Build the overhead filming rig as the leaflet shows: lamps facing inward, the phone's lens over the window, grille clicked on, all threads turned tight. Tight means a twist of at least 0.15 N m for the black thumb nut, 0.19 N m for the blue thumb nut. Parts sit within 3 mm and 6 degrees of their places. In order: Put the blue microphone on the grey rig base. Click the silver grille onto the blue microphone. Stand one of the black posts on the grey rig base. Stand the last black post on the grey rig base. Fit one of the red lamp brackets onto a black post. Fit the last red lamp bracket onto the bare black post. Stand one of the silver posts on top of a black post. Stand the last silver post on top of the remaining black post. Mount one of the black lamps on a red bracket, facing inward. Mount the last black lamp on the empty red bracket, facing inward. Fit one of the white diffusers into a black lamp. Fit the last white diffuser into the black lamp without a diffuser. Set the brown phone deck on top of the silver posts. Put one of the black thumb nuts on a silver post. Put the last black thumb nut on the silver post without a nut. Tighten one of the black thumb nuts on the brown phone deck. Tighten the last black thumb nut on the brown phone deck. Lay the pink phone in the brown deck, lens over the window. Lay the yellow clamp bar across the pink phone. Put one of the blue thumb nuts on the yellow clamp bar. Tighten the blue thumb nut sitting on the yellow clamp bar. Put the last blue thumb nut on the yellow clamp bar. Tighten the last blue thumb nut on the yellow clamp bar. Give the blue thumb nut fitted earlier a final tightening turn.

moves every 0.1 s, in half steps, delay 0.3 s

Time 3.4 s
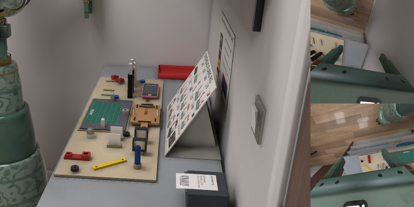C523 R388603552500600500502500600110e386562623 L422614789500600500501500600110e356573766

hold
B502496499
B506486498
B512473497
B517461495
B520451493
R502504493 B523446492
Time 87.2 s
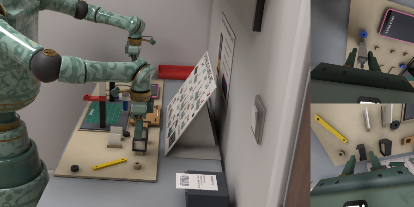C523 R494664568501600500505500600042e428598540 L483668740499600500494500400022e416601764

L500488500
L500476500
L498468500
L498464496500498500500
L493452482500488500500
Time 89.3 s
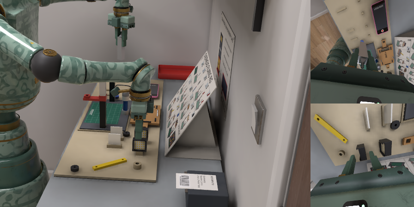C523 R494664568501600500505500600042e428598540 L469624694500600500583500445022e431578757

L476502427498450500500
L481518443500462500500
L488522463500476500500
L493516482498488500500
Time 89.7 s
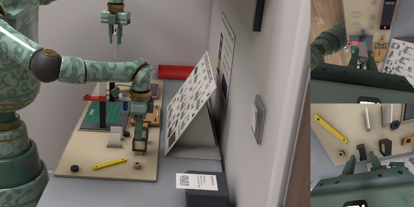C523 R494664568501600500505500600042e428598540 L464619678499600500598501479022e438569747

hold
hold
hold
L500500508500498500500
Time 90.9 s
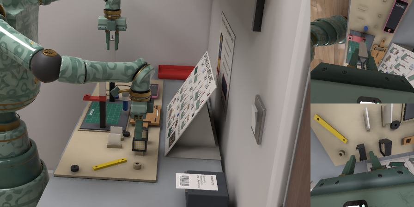C523 R494664568501600500505500600042e428598540 L462624675500600500600500497022e440570744

L498508500
L500508500
L500506500
hold
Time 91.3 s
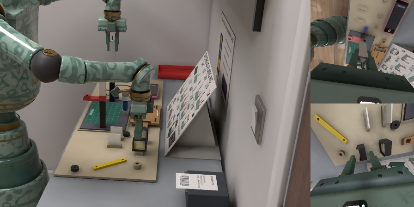C523 R494664568501600500505500600042e428598540 L462625675500600500600500497022e440571744

L498500500
hold
hold
R498518502500502500500 L500510500
R498536504 L498522500
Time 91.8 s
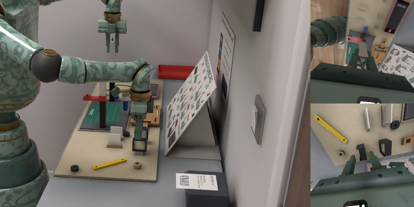C523 R494664568501600500505500600042e428598540 L462626675500600500600500497022e440572744

R500534502 L498528500
R500518500 L500524500
R498508500500500500500 L498516500
R498504500 L498510500
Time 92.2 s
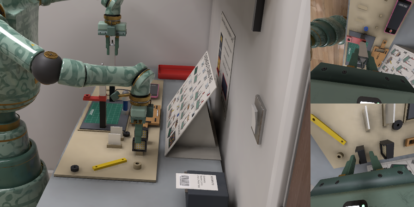C523 R494669569501600500506500600042e428600542 L462630675500600500600500497022e440573744

hold
hold
R500500502500500500460
R500500502500500500460
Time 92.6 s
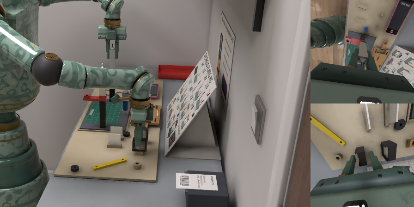C523 R494671569500600500506500600042e428601543 L462633675500600500600500497022e440576744

R500498500500500500460
hold
L500502500500500500520
hold
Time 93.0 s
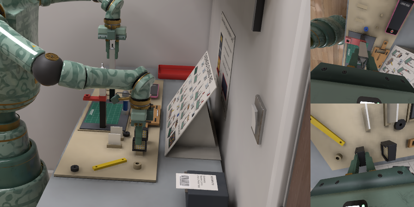C523 R494671569500600500506500600019e428601543 L462633675500600500600500497022e440576744

hold
hold
L498496500
R498488500 L498490500
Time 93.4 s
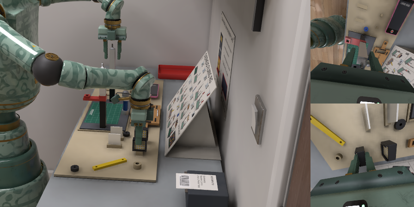C523 R494671569500600500506500600019e428601543 L462633675500600500600500497042e440576744

R498476500 L498480500
R498470500 L498458500
R498468504 L500436500
R491454518 L500428500
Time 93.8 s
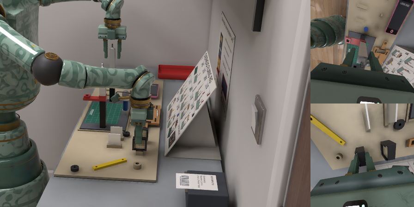C523 R494670569501600500506500600019e428601542 L462632675500600500600500497042e440576744

R482440537 L502430502500498500506
R473430553 L515438515498500500500
R469426564 L531450528496500500500
R467426568 L544480542494500500500
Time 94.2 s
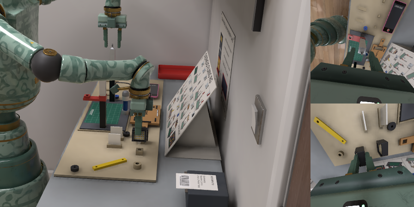C523 R493661571501600500506500600019e428597540 L463619675500600500600500497042e439568744

R467426570 L548512546492500500500
R467426570 L548546546492502500500
R464430574 L548570544494502500500
R460444582 L546582542494500498500
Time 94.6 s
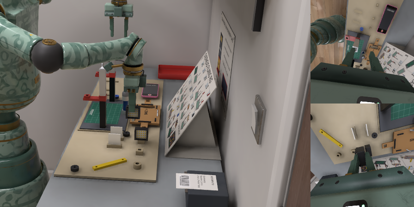C523 R487646584501600500506500600019e429590539 L470612682500600496600500497048e437564747

R458460588 L544586542494500498500
R455470592 L544586540494500498500
R455472594 L544586540494500498500
R455478594 L544586540494500498500
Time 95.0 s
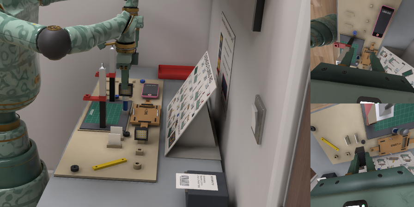C523 R479633601501600500506500600019e433581543 L480626691499600491600501496048e435575752

R455486594 L542588538494500498500
R455494594 L542588538494500498500
R455500596 L542588536494500498500
R455506596 L540588536494500498500
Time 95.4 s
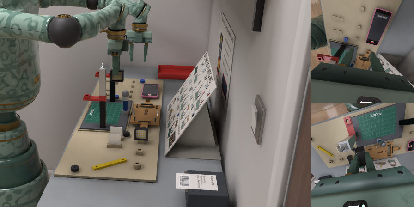C523 R470628621500600500506500600019e439575553 L490645699498599486600501496048e434586752

R455508594e514504577 L538584534494500498500
R455508594e510506580 L529568527
R455512594e506506584 L521548517498500496500
R455516592e500508584 L510524507
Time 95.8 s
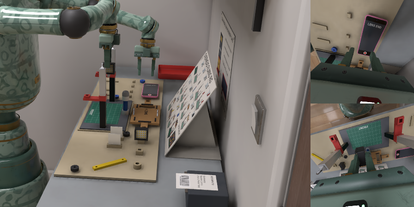C523 R460629641500600500506500600019e443572569 L498664707497598481600502496048e434596748

R458518584502500498500e496510580 L504508502500500498500
R469522562e495514558
R480524537e496518534
R493514516
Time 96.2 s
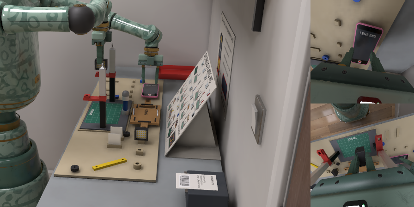C523 R451632661500600500506500600019e444574587 L502672711499598479600501496048e435602743

hold
hold
R498500498
R498500502
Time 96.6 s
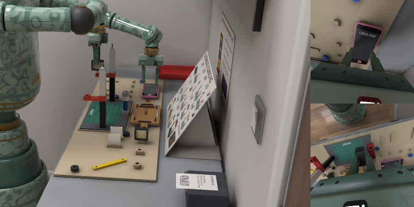C523 R447636668500600500506500600019e443576596 L502673710499598480600501496048e435601743

R501502518500498502500
R500504536502498502500
R498504538504498502500
R499504528
R501504516
